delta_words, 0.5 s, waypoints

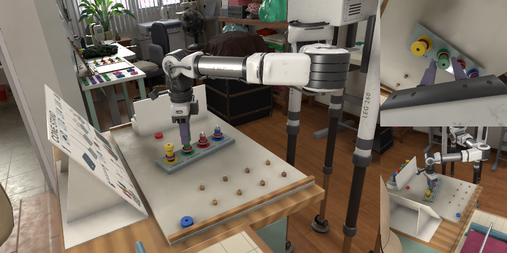R -55 418 797, 0 100 1, 11 -1 99, 37. Base. Camera 501, -4 44 90, 99 10 0

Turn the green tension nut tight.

R right 0 ccw 65 B499500500
